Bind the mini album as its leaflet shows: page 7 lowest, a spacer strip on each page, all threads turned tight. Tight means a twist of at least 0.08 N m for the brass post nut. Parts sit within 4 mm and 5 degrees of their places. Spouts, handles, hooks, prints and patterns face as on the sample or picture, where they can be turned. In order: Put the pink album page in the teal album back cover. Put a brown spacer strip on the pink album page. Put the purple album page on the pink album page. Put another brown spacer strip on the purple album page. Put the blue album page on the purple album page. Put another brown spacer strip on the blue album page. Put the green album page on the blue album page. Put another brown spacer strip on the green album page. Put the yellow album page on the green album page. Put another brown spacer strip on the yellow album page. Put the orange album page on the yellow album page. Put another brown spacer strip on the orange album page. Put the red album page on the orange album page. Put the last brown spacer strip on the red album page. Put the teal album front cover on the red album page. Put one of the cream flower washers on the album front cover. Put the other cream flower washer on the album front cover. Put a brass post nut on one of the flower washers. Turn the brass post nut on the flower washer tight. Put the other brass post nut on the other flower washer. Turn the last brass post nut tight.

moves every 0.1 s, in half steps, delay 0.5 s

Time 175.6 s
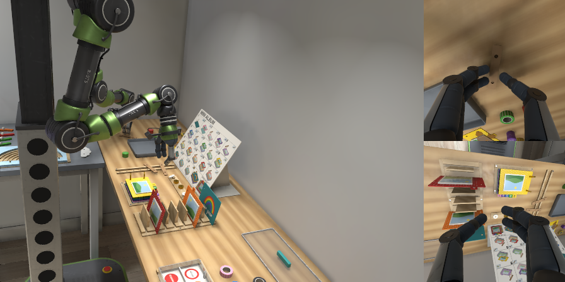C523 R476643548491597524447475581025t500478646i512520647m488520647e408605495 L407694719500600500507500600017t500517645i512483647m488484646e387610622

Lt500495500i500506499m500504500
Lt500495500i500506500m500504500
Lt500495500i500505500m500504500
Lt500499500i500501500m500501500
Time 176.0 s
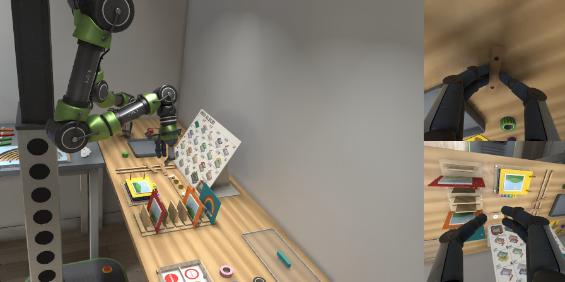C523 R476643548491597524447475581025t500478646i512520647m488521647e408605495 L407698719500600500507500600017t500517645i512483647m488484646e387610623

Lt500495498i500503498m500503499
Lt500495497i500504498m500503498
Lt500493497i500505498m500505498
hold
Lt500495498i500504499m500504499
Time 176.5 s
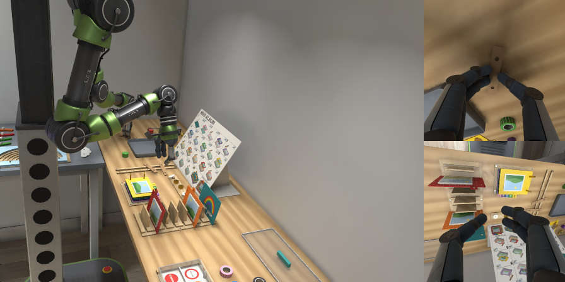C523 R476643548491597524447475581025t500478646i512520647m488521647e408605495 L407698719500600500507500600009t500513646i512488647m488487647e387610624

Lt500494498i500505499
Li500505498m500505498
Lt500493497i500506498m500506498
L498494499t500492497
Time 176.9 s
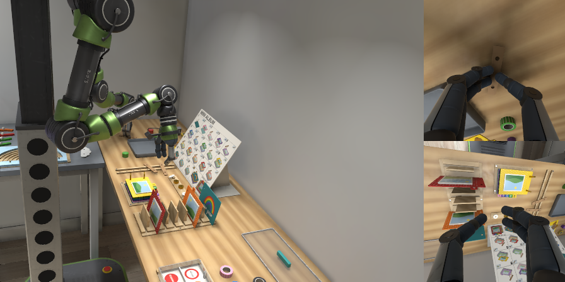C523 R476643548491597524447475581025t500478646i512520647m488521647e408605495 L407698719500600500507500600003t500510644i512490646m488489646e387610624

L498484499
L500464500
L500442500
L507432483498498499500
L518434458496494500500
L531450426493490501500
L541466400492486503500
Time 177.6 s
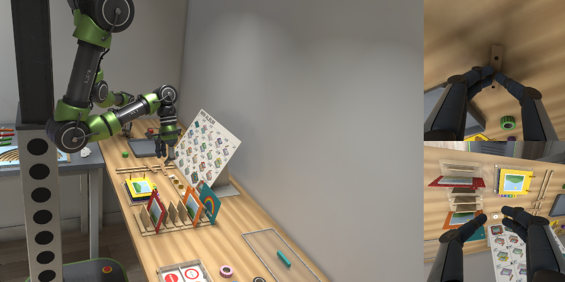C523 R476643548491597524447475581025t500478646i512520647m488521647e408605495 L407697719500600500507500600002t500509644i512490646m488490646e387610623

L550480384490484502500
L553488377488482504500
L554490375488480504500
L552492374488478504500
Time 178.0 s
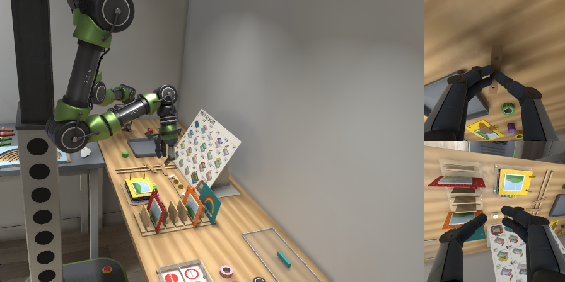C523 R476643548491597524447475581025t500478646i512520647m488521647e408605495 L409686716500600499505501600002t500509644i512490646m488490646e386610619

L552490374488478502500
L551490376488478502500
L552490374489480500500
L550492374489482500500
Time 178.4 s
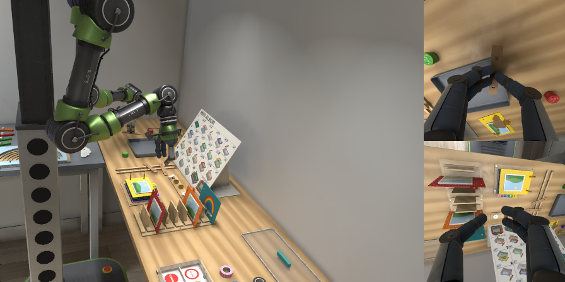C523 R476643548491597524447475581025t500478646i512520647m488521647e408605495 L417682696498600493496507600002t500509644i512490646m488490646e382610607

L550492374492484499500
L548492373493484497500
L547492372493486497500
L547492370493488495500
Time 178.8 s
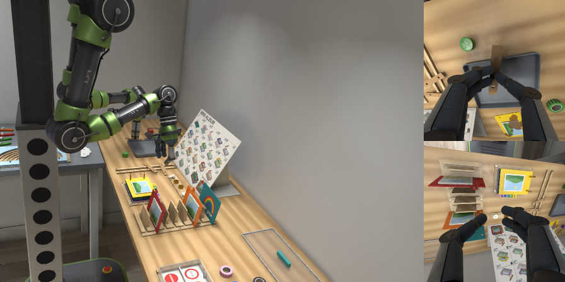C523 R476643548491597524447475581025t500478646i512520647m488521647e408605495 L426681675498599487483512598002t500509644i512490646m488490646e374609602

L547490370493490495500
L547490370494490493500
L546490369494490493500
L546492369494490493500
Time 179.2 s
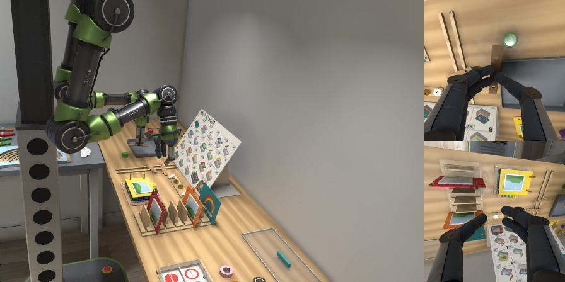C523 R476643548491597524447475581025t500478646i512520647m488520647e408605495 L434679653500599484473516595002t500509644i512490646m488490646e366607603

L545492371493488495500
L542492377493488495500
L537498394497490497500
L526510422500492500500
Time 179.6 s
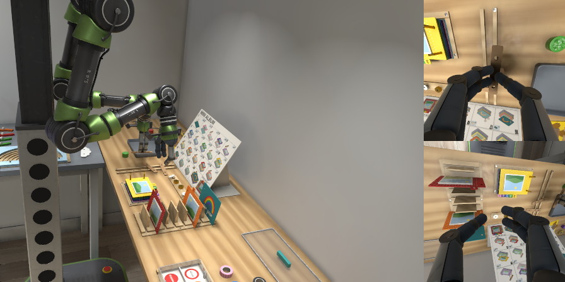C523 R476643548491597524447475581025t500478646i512520647m488520647e408605495 L442678632504598482468518593002t500509644i512490646m488490646e362607610

L517514453504496502500
hold
hold
L499502497
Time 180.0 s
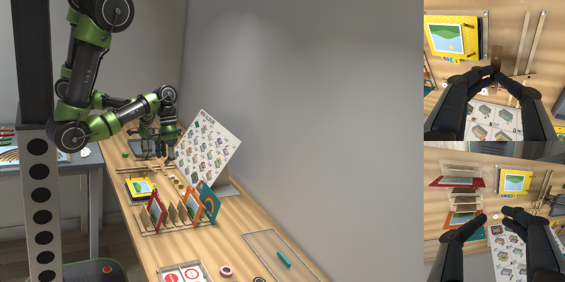C523 R476643548491597524447475581025t500478646i512520647m488521647e408605495 L450676608509598481461521590002t500509644i512490646m488490646e368608618

hold
L498500499
L497500497
L488500486
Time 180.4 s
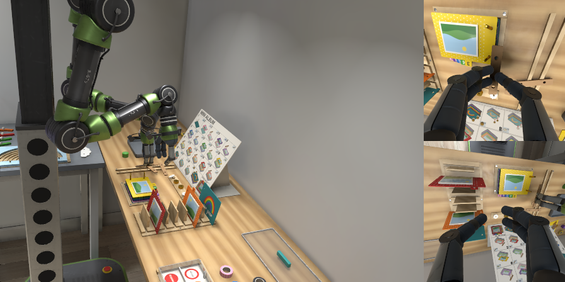C523 R476643548491597524447475581025t500478646i512520647m488520647e408605495 L453678603509598483460519590002t500509644i512490646m488490646e372609619

L478504474
L469506461501498503500
L464506457
L466506458
L471506464502500501500
L481510477504500502500
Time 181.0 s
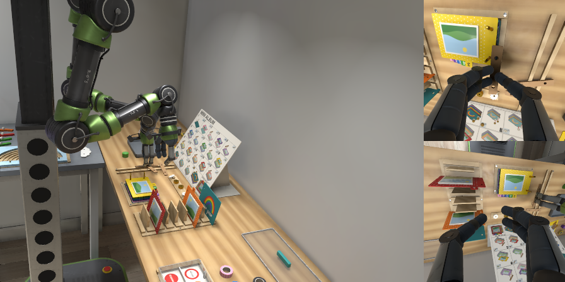C523 R476643548491597524447475581025t500478646i512520647m488521647e408605495 L452679602508598483460519590002t500509644i512490646m488490646e372609619

L492514488506500502500
L498518495507500505500
L502522496508500506500
L502530496510500506500
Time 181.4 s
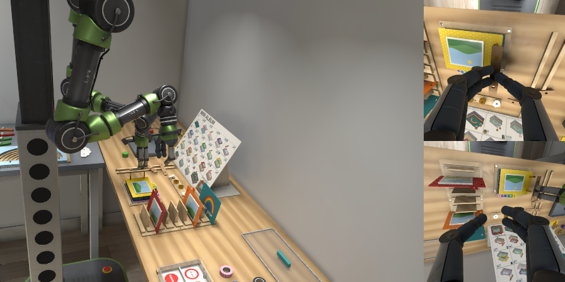C523 R476643548491597524447475581025t500478646i512520647m488521647e408605495 L447680595508598484459518589002t500509644i512490646m488490646e371609621

L500538496515500506500t500492496i500507497m500506498
L500538496515500506500t500495498i500504498m500504499
L499530497513500505500t500502500i500499500m500499500
L501518498t500506501i500496500m500496500
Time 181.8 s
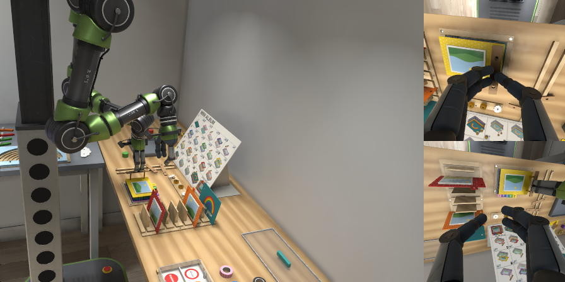C523 R476643548491597524447475581025t500478646i512520647m488520647e408605495 L444682592506599487459515590002t500509644i512490646m488490646e372609622

Lt500507501i500495500m500495500
Lm500496501
hold
hold
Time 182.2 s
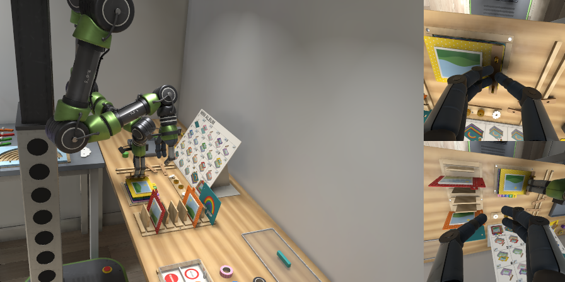C523 R476643548491597524447475581025t500478646i512520647m488520647e408605495 L445688592503600494458506591002t500509644i512490646m488490646e377610620

L497490501496500498500
L497478503493500497500
L496462505485500494500
L498448506480502490500t500496500i500503500m500503500
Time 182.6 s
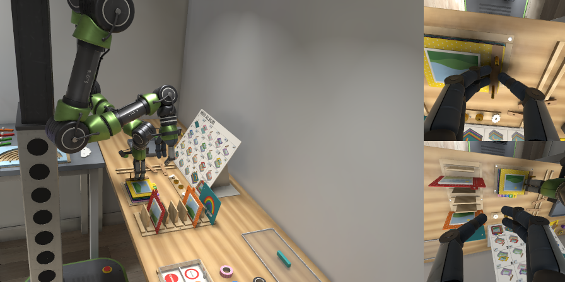C523 R476643548491597524447475581025t500478646i512520647m488520647e408605495 L445690592501600497458503591012t500515645i512486646m488486646e380610618

L503444503476506486500t500498499i500501500m500502499
L511446500475512481500t500494498i500504499m500505498
L524464495479522478500t500499500i500499500m500501500
L536482487485530474500t500496499i500503499m500503499
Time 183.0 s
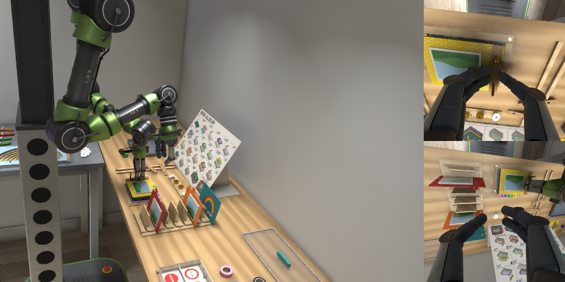C523 R476643548491597524447475581025t500478646i512520647m488520647e408605495 L445688592502600495458506591014t500516645i512485646m488485647e379610619

L546498484487536473500t500494498i500505499m500505499
L548504483490538472500t500501500i500500501m500499500
L548504483490538472500t500498500i500502500m500502500
L546504482491538470500t500504502i500499501m500497501
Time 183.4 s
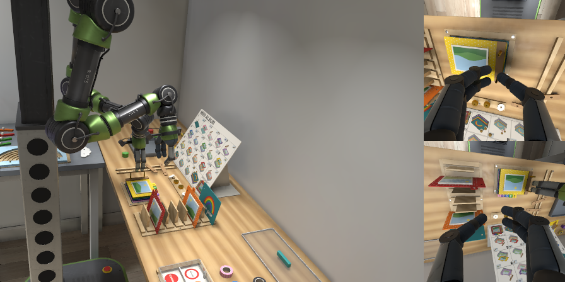C523 R476643548491597524447475581025t500478646i512520647m488520647e408605495 L446679592510598481463522590007t500512644i512487646m488488646e370609622

L548504483491538470500
L548506483491538470500m500498501
L550506484490538472500
L550504484488538471500
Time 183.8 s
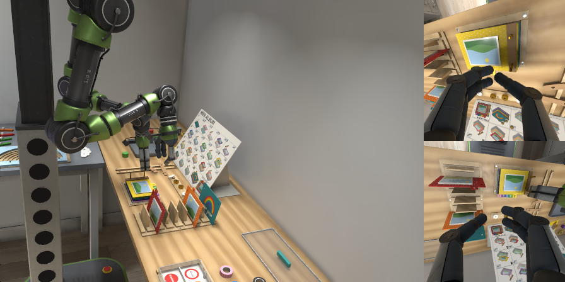C523 R476643548491597524447475581025t500478646i512520647m488520647e408605495 L455678589520593469490534594003t500510644i512489646m488490645e367608623

L550504484488538471500
L548504483489538469500
L548504483491538470500
L548504483491538470500
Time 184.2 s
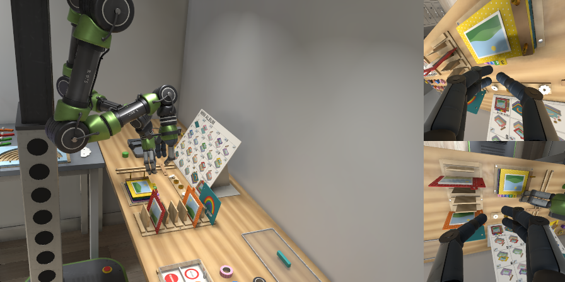C523 R476643548491597524447475581025t500478646i512520647m488521647e408605495 L462679586527588460514538591006t500512645i512489646m488488646e366608623

L550504484490538472500
L550506484490538472500
L550506484490536472500
L550504484490536472500
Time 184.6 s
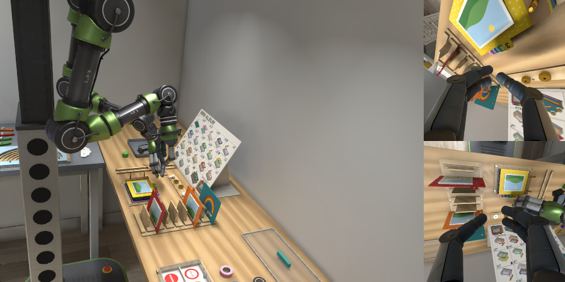C523 R476643548491597524447475581025t500478646i512520647m488521647e408605495 L471680583530580447540539582007t500512645i512489646m488488647e367608621

L550504484490538472500
L551506482490538472500
L553512472492534473500
L549520460492526477500
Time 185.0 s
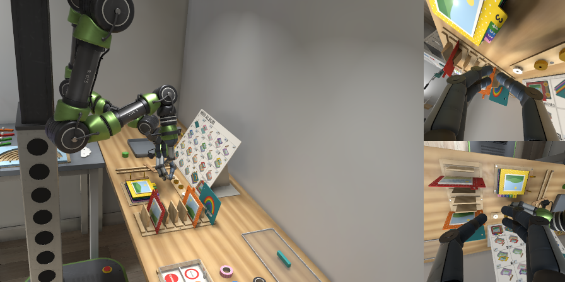C523 R476643548491597524447475581025t500478646i512520647m488520647e408605495 L480681579528571436564536568007t500512645i512489646m488488647e371609618

L537524453495518485500
L524524454
L511516468
hold
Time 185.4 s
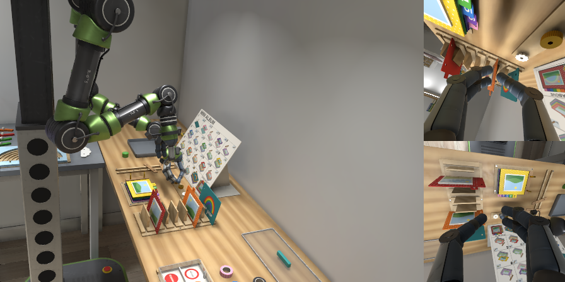C523 R476643548491597524447475581025t500478646i512520647m488521647e408605495 L488682576524563426582528550007t500512645i512489646m488488647e379610616

hold
hold
hold
hold
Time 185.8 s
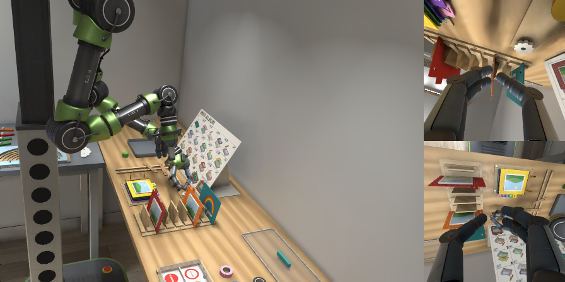C523 R476643548491597524447475581025t500478646i512520647m488520647e408605495 L495685568521559422589522540007t500512645i512489646m488488647e390610615

hold
hold
L496498500
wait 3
L505502487498500499500
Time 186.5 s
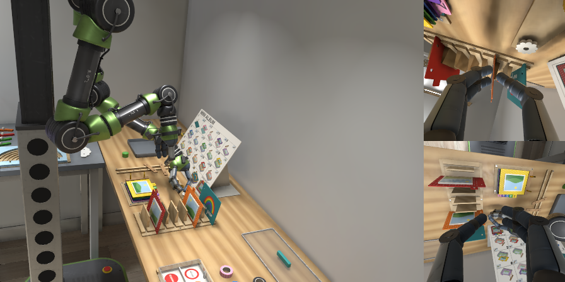C523 R476643548491597524447475581025t500478646i512520647m488520647e408605495 L495686567521559422589522540007t500512645i512489646m488488647e392610614

L511506474
L514508467
L511508468
L510506470
L507508473
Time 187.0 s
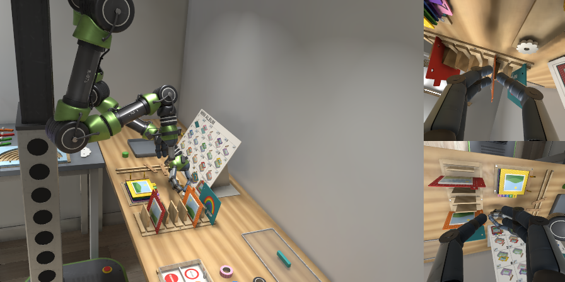C523 R476643548491597524447475581025t500478646i512520647m488520647e408605495 L495686567521559422589522540007t500512645i512489646m488488647e391610614

L508506475
L507506479
L504504484
hold
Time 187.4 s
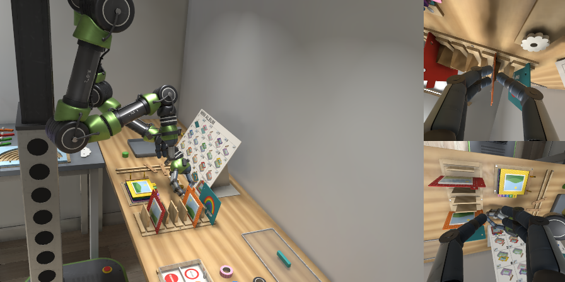C523 R476643548491597524447475581025t500478646i512520647m488521647e408605495 L497687563521558421589522540007t500512645i512489646m488488647e395610613

hold
Lt500497500i500504500m500504500
L497498501t500496500m500505500
Lt500496500i500505500m500505500
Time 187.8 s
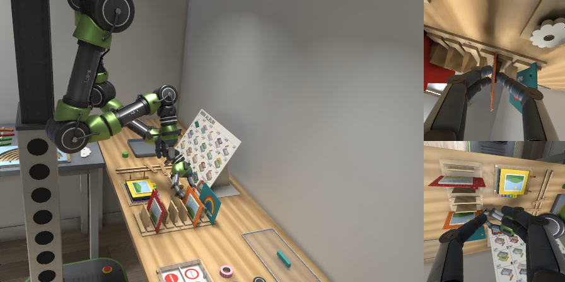C523 R476643548491597524447475581025t500478646i512520647m488520647e408605495 L499688558521558421589522540007t500512645i512489646m488488647e398609612

Lt500496500i500505500m500505500
Lt500499499i500501499m500501499
Lt500495497i500503498m500504498
Lt500491495i500506496m500506496
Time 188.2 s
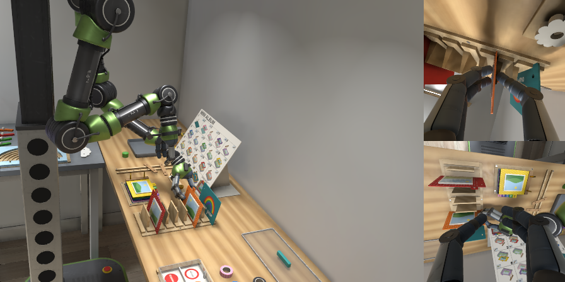C523 R476643548491597524447475581025t500478646i512520647m488521647e408605495 L499689557521558421589522540006t500512645i512489646m488489647e399609612

Lt500490496i500507497m500507497
Lt500491496i500507497
hold
Lm500507497
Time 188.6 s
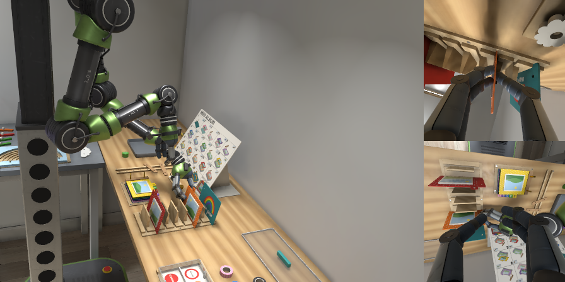C523 R476643548491597524447475581025t500478646i512520647m488521647e408605495 L499689557521558421589522540000t500509646i512493647m488493647e399609612

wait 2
L496484514
L492468529
L487456547
L481452561
L473448582
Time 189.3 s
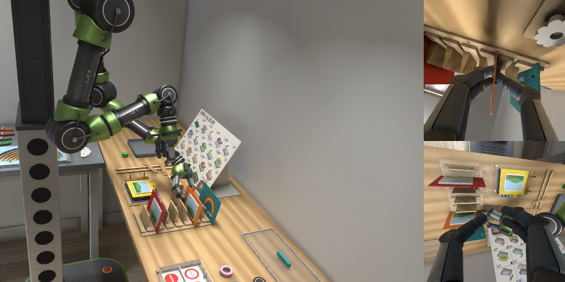C523 R476643548491597524447475581025t500478646i512520647m488520647e408605495 L499689557521558421589522540000t500508644i512493646m488493646e399609612

L465446600
L460442613
L456442616
L453450604496500509500
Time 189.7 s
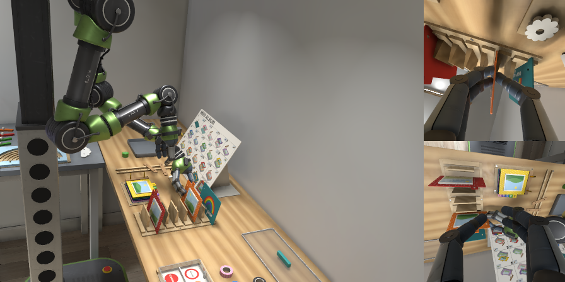C523 R476643548491597524447475581025t500478646i512520647m488520647e408605495 L498684562521558421589522540000t500508644i512493646m488493646e395610613

L448462584492498518500
L448480552488498530500
L450496522484498539500
L453506504482498544500
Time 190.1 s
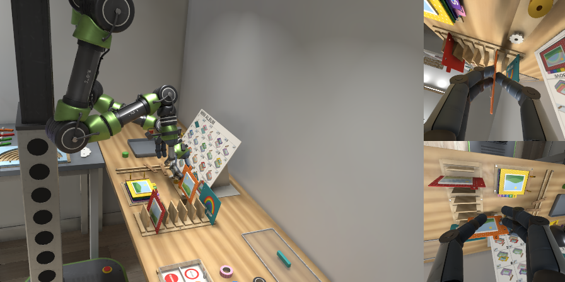C523 R476643548491597524447475581025t500478646i512520647m488521647e408605495 L492675579521558422589522540000t500508644i512493646m488493646e385610615

L453510498481498546500
L453510498481498546500
L452510495481498546500
L448510494481500546500
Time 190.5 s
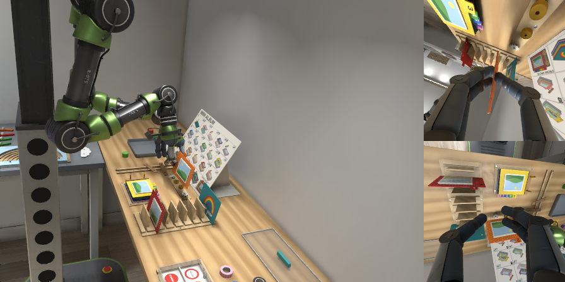C523 R476643548491597524447475581025t500478646i512520647m488521647e408605495 L484669593516556419585533540000t500507644i512493646m488493646e378610614

L446512495483500547500
L441512495483500545500
L437514495483498545500
L433516494483498545500
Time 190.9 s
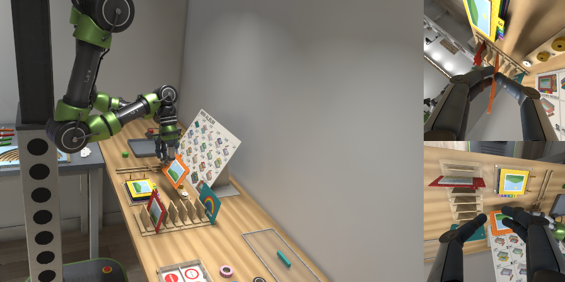C523 R476643548491597524447475581025t500478646i512520647m488521647e408605495 L476670593503549413572559536000t500507644i512493646m488493646e380610614

L431516493483498547500
L435514490483498547500
L441514491481498546500
L447514491482498544500
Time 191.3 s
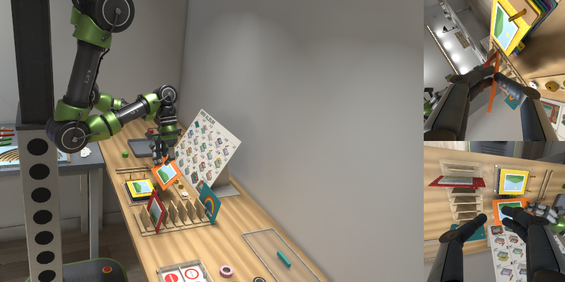C523 R476643548491597524447475581025t500478646i512520647m488521647e408605495 L465673592490538408550582528000t500507644i512493646m488493646e383610615

L454514492480498544500
L460514492481498542500
L466518492481500540500
L474528494488500530500
